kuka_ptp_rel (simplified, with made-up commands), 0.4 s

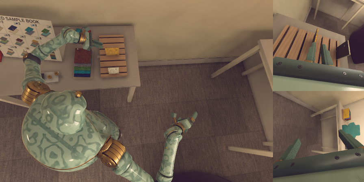R joints -21 70 36 128 -159 71 -54, 478 -488 204, 82 -21 -53, 46 -30 84, 110. L joints 39 57 -22 110 -113 68 -33, 540 248 177, 54 -64 -55, -72 -68 9, 16. Torso joints 335. Base. Camera 166 -213 1102, 27 8 -96, 59 -80 10

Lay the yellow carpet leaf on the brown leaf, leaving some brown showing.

R: PTP_REL {A1 -0.04, A2 -0.06, A3 0.10, A4 0.08, A5 -0.02, A6 0.07, A7 -0.05}
L: PTP_REL {A1 2.44, A2 -3.33, A3 -4.35, A4 -3.22, A5 -3.63, A6 -1.24, A7 -3.67}
